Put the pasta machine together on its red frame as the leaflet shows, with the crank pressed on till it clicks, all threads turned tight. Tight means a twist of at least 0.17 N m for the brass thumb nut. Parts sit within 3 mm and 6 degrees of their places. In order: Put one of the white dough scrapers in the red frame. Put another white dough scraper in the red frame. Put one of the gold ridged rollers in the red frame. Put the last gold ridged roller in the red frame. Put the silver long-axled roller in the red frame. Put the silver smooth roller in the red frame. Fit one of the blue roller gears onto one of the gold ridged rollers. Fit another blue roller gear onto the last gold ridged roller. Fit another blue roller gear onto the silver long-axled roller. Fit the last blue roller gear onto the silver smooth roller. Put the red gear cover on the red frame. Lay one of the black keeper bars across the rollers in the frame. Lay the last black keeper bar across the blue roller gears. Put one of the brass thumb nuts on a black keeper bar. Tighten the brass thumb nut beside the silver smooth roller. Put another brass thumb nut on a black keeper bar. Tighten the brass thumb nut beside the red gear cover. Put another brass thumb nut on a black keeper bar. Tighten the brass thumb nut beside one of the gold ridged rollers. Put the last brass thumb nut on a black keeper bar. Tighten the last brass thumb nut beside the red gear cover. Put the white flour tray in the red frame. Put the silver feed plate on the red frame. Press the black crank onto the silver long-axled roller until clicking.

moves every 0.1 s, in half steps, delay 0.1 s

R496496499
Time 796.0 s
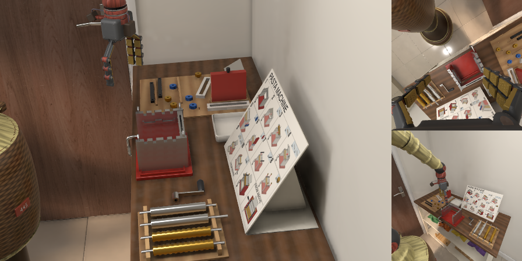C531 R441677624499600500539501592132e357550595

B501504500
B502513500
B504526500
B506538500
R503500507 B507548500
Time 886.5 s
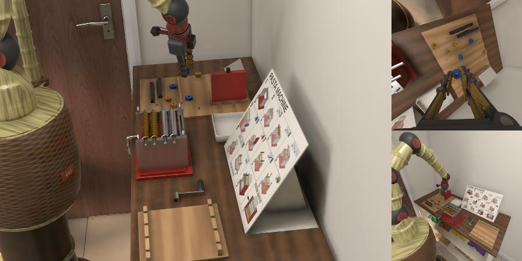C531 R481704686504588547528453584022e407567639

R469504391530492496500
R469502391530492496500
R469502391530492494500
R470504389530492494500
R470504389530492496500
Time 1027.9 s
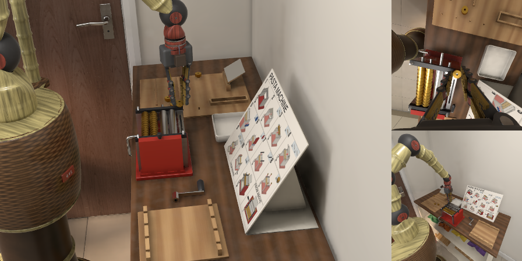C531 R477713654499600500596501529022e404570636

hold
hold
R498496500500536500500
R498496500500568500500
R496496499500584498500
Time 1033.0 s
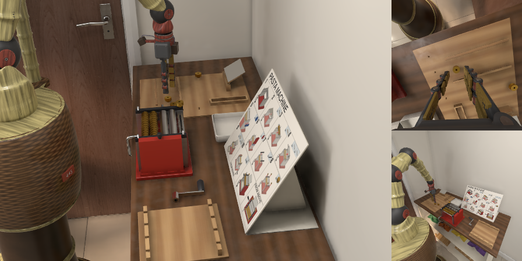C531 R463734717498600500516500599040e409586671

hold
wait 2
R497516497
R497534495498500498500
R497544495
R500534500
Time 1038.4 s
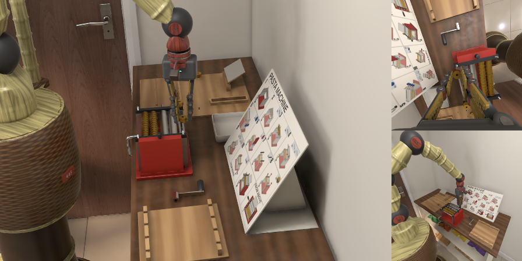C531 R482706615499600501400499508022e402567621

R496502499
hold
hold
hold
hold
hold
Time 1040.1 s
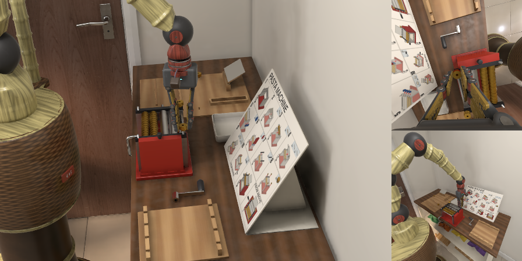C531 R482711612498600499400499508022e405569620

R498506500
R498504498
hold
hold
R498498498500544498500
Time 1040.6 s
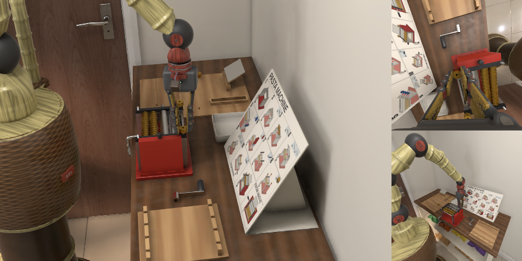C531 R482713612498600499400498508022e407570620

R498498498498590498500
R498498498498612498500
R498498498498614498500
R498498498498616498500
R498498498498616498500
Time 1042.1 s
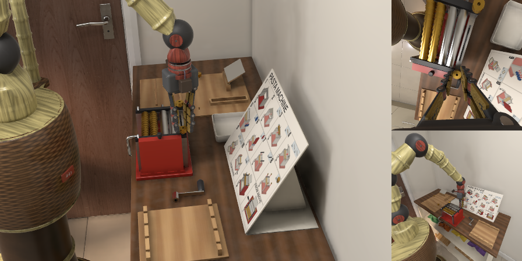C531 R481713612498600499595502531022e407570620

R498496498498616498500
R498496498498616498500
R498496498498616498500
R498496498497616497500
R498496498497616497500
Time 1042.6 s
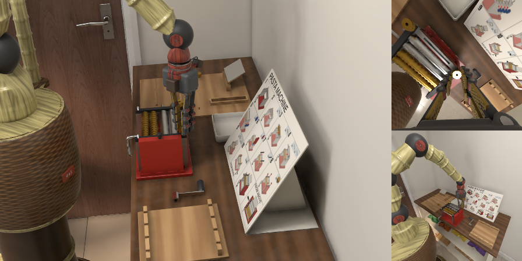C531 R481713613498600499582501443022e407570620

R498496498497608497500
R498496498498570498500
hold
hold
hold
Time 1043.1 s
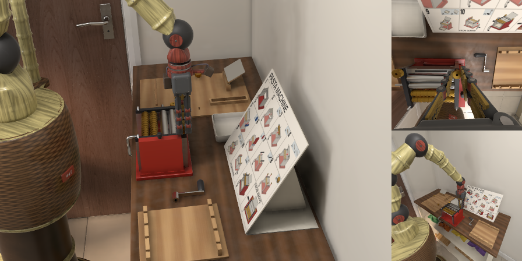C531 R482713613498600499515500401022e407570620

R498496498498502500510
hold
hold
hold
hold
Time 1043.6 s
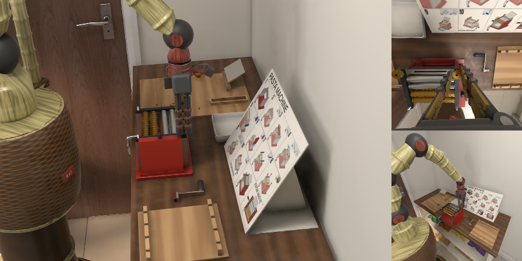C531 R482713612498600499514499401027e407570620

hold
R496496501500474500500
R496496499502430500500
R496496499502396500500
R497498497502386500500
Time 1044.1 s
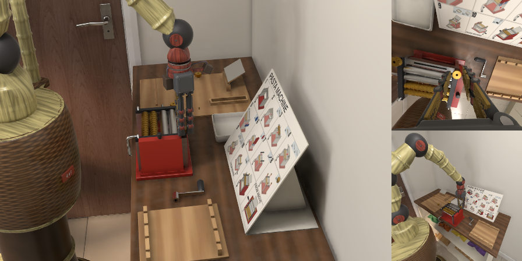C531 R482713613498600499544500410032e406570620

R497498497500384502500
R497496497500384502500
R498496500502384502500
R498496500502384500500
R497498497502384500500
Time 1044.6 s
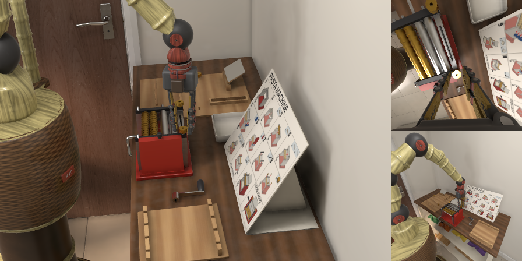C531 R482713612498600498600502492032e407570620

R497498497502384502500
R496498499502384502500
R498496500502382502500
R498496500502382500500
R498496498500384500500
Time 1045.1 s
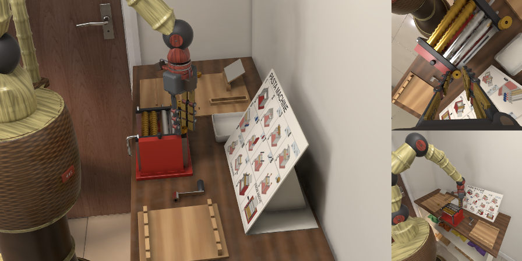C531 R482713612498600499565502576032e407570620

R497498497500384500500
R498496500502384502500
R498496500502384502500
R500496500502384500500
R498498500500384500500
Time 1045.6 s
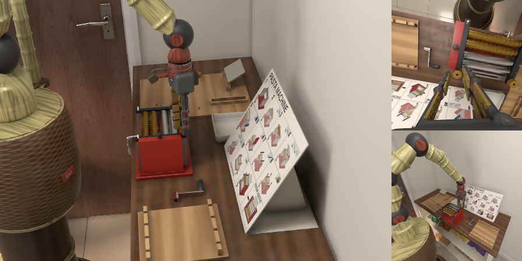C531 R482713612498600499457500590032e407570620

R498496500500384500500
R496496499500384502500
R498496500502384502500
R498498500502384502500
R498498500502384500500
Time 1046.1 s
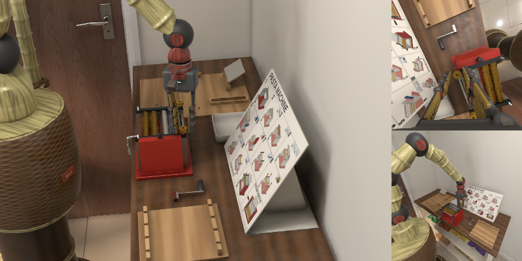C531 R482713612498600499400498509032e407569620

R496496499502384500500
R496496499502384500500
R496496499502384500500
R496498499500382500500
R498496500500408500500
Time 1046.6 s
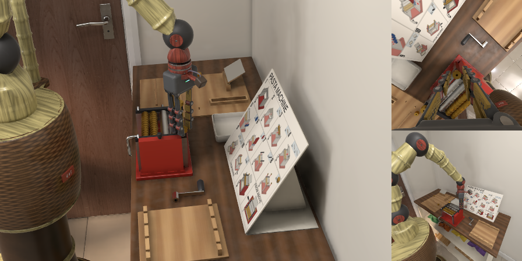C531 R482713612498600499442498419032e407569620

R498496502500452500500
Re498520502
hold
Re500516498
hold
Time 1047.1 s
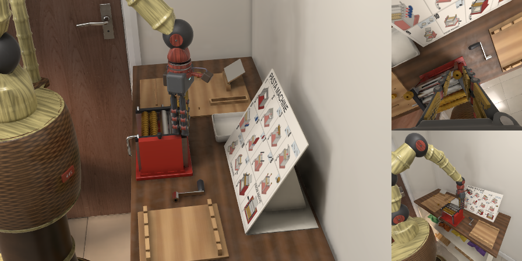C531 R482713613499600499470498405032e406570620

hold
hold
R496498499500500500483
hold
hold
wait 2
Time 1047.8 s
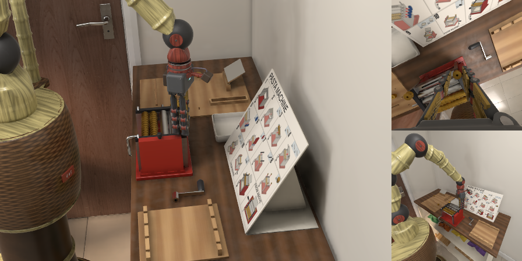C531 R482713613499600499470498405028e406570620

hold
hold
hold
R498496498500526500500
R498496498500570500490
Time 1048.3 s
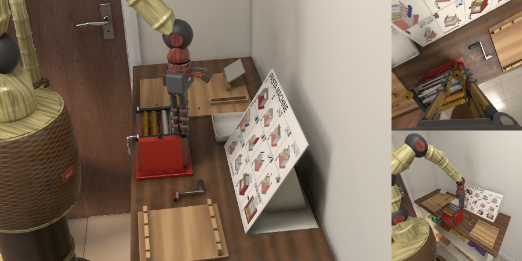C531 R482713613499600499469498405022e406570620

R500496498498602498500
R500496498498614498500
R500496498498616498500
R498496498498618498500
R498496498498616498500
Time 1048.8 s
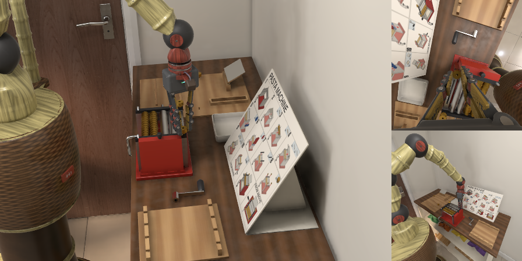C531 R482713613498600499409498458022e407571620

R498496498498616498500
R498496498498616498500
R498496498498616498500
R498496498498616498500
R498496498498618498500
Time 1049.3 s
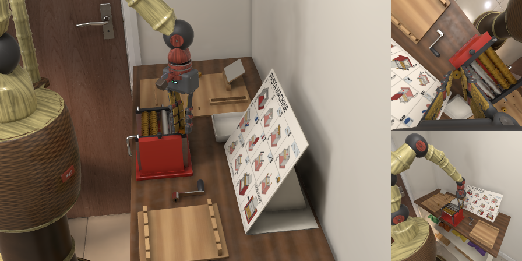C531 R482713612498600499424499565022e407571620

R498494498498618498500
R498494498497616497500
R498494498497616497500
R498494498497616497500
R498494498498616498500
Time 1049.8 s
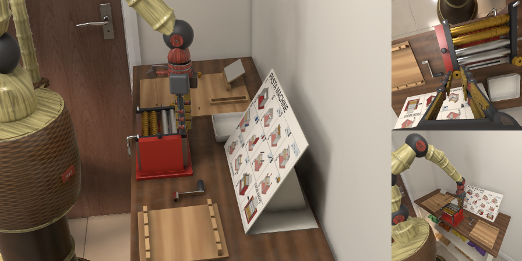C531 R482713612498600499518501598022e407570620

R498494498498616498500
R498494498498616498500
R498494500497616497500
R498494500497618497500
R498494500498618498500
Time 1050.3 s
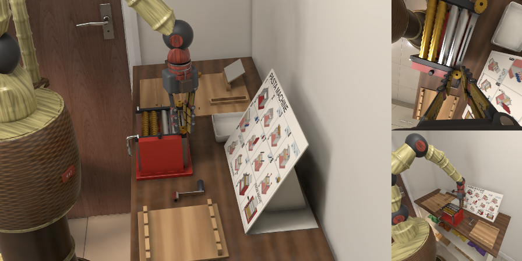C531 R481713612498600499594502534022e407570620

R498494500498616498500
R498494500498616498500
R498494500498616498500
R498494500499616496500
R500494500497616497500
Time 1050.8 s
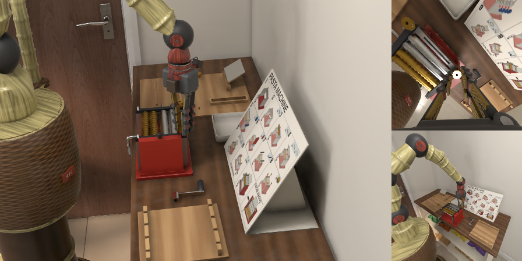C531 R481713613497600499577501436022e407570620

R500494500497616497500
R500494498498592498500
R500494498498548498500
hold
hold
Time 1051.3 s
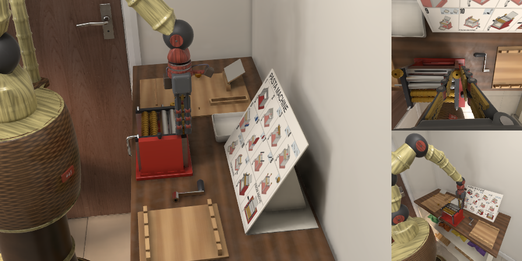C531 R481713613498600499514499401022e407570620

hold
R498494498500500498510
hold
hold
hold
hold
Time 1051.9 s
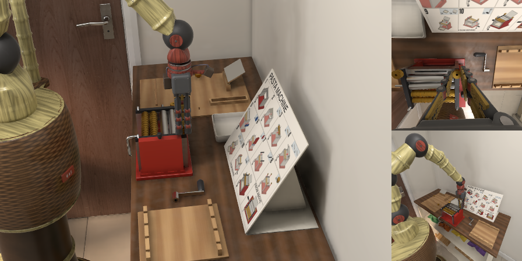C531 R482713613498600499513499401022e407570620

R496498499
hold
hold
R496496499500474500500
R496496499500430500500
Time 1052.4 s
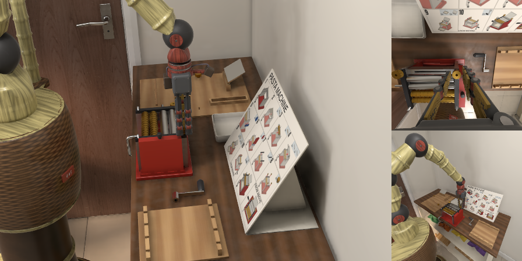C531 R482713612498600499515499401032e406570620

R496496499500396500500
R496498499502384502500
R496498499502384502500
R498498498502384502500
R498496498502384500500
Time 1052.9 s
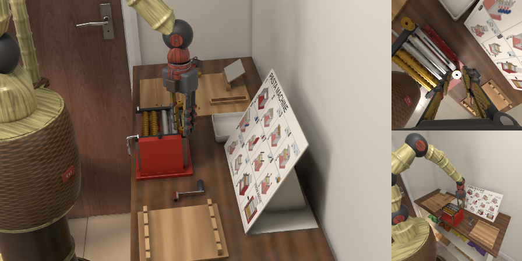C531 R482713613498600499588501453032e407570620

R497496497502384500500
R496496499502384500500
R496496499500382502500
R498496498500382502500
R498498498502384502500
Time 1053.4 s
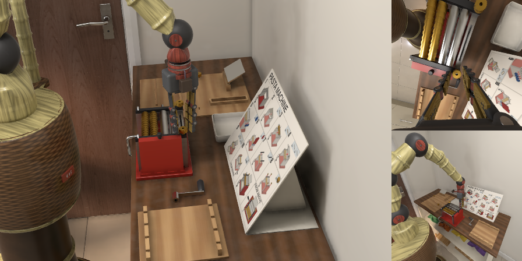C531 R482713612498600498585502553032e406570620

R498498498502384500500
R496498499502384500500
R496496499502384502500
R498496500500384502500
R500496500500382500500
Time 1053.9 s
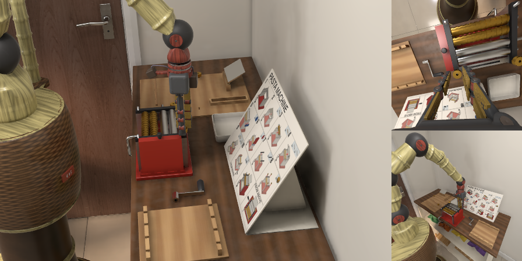C531 R482713612498600499497501600032e407570620

R498498500502382500500
R496496499502384502500
R496496499502384502500
R498496500502384500500
R498498500502384500500
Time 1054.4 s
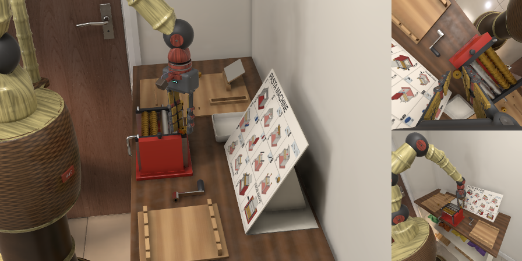C531 R482713612498600499412499548032e407570620

R498498500500382500500
R498496500500382500500
R498496500502384500500
R498496500502384502500
R496496499500384502500
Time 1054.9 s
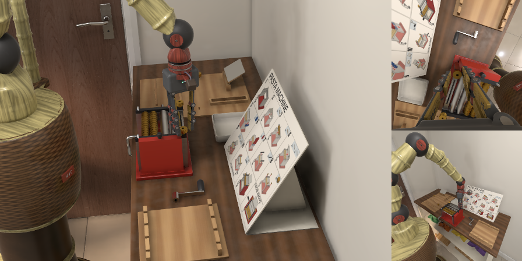C531 R482713612498600499415498448032e407569620

R496496501502384500500
R496496501502408500500
R496496499500452500500
R498498498500486500500
hold
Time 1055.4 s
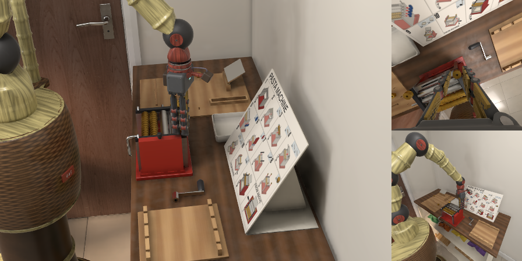C531 R482713613498600498472498404032e407569620

Re494516501
hold
hold
Re498510502
R498496500
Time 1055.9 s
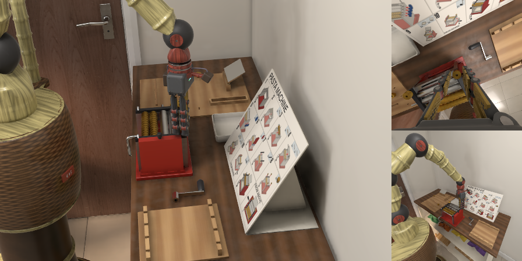C531 R482713612498600499472498404032e407570620

hold
hold
R496496499500500500483
hold
hold
hold
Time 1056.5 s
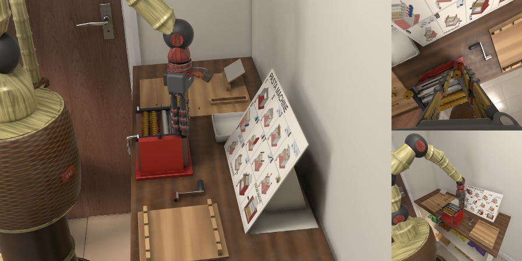C531 R482713613498600499471498404029e406571620

hold
hold
hold
hold
R498498500500526498490
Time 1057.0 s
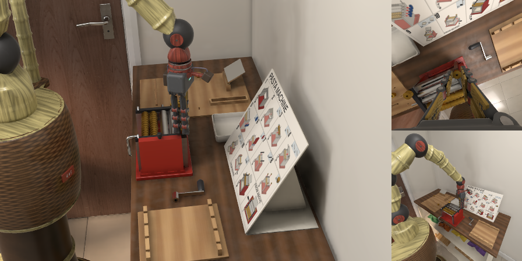C531 R482713613498600499472498404022e406571620

R498498500500570498500
R498498498498602498500
R498498498498614500500
R498498500498616498500
R498498500498618498500
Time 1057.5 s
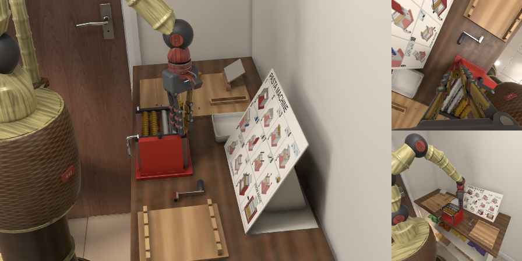C531 R482713612498600499415498448022e406571620

R498498500498618498500
R498498498500616498500
R498498498500616498500
R498498498498618498500
R498498498498618498500
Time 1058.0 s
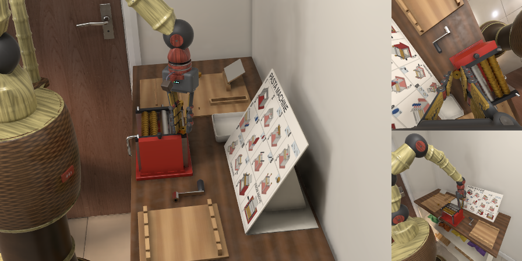C531 R482713612498600499412499547022e406571620

R500498498498616498500
R500498498499616496500
R500498498497616495500
R500498498497618497500
R500498498498618498500
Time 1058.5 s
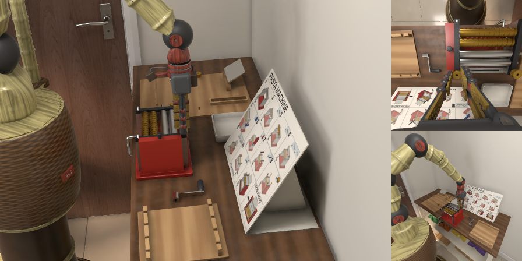C531 R481713612498600499497501600022e406571620

R498498498498616498500
R498498498497616497500
R498498498497618497500
R498498498497618497500
R498498498498616498500
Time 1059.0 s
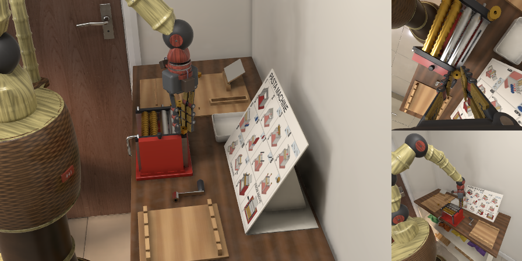C531 R481713613498600499585502553022e407571620

R498496498498616498500
R498496498498616498500
R498496498497616497500
R498496498497618497500
R498496498497618497500
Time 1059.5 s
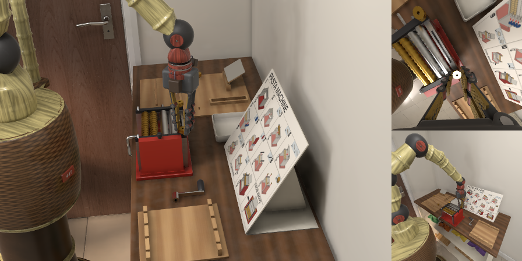C531 R482713613498600499588502453022e407571620

R498496498498616498500
R498496498498616498500
R498496498497592497500
R498496498497548497500
hold
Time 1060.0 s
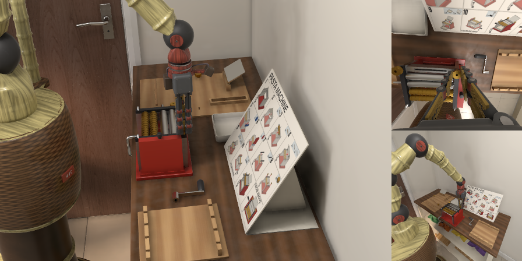C531 R482713613498600499520500402022e407570620

hold
hold
R498496498500500500510
hold
hold
hold
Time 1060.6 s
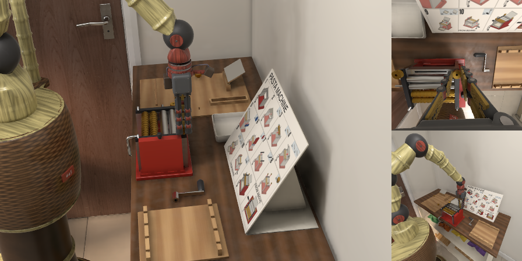C531 R482713613498600499514499401022e407570620

hold
hold
hold
hold
R496498499500474500500
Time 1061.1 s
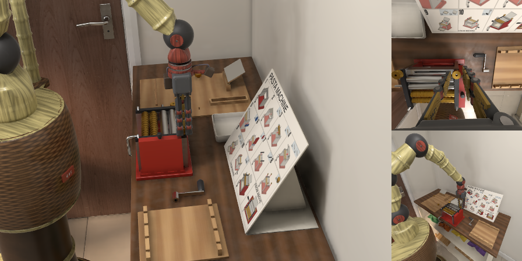C531 R482713612498600499514499401032e407570620

R496498499500430500500
R496496499500398500500
R496496499502386500500
R496496499502384502500
R497496497502382502500
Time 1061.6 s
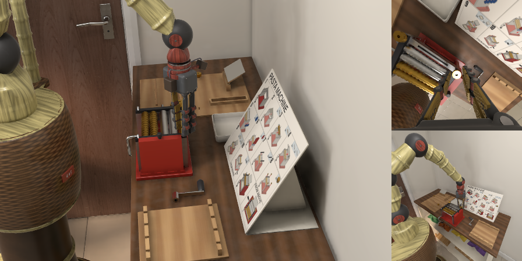C531 R482713613499600499576500435032e406570620

R498496498502382500500
R498496498502384500500
R496496499500384502500
R496496499500384502500
R498498500502384502500
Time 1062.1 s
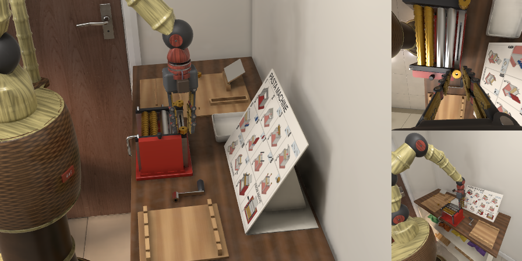C531 R481713612498600498594502534032e406570620

R498498498502384500500
R498498498502382500500
R497496497502382502500
R498496500502384502500
R498496500502384500500
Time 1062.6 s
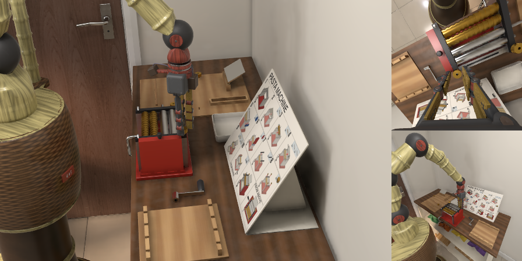C531 R482713612498600499528502596032e407570620

R498498500500384500500
R498496498500384500500
R498498500500384502500
R498498500502384502500
R498498500502382502500
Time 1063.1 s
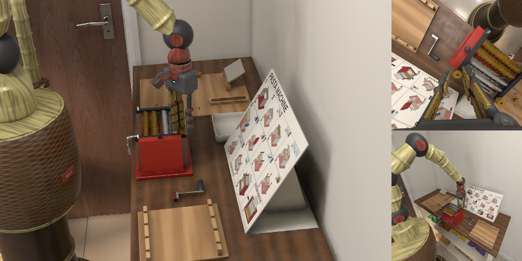C531 R482713612498600498424500565032e407570620

R498496500502382500500
R496496499502384500500
R496496501502384500500
R496496499500384500500
R498496500500384500500
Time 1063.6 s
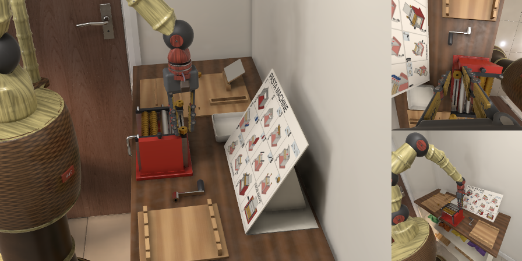C531 R482713612498600499406498467032e407570620

R498496500502384502500
R498496500502382502500
R496496499502408500500
R496496499500452500500
hold
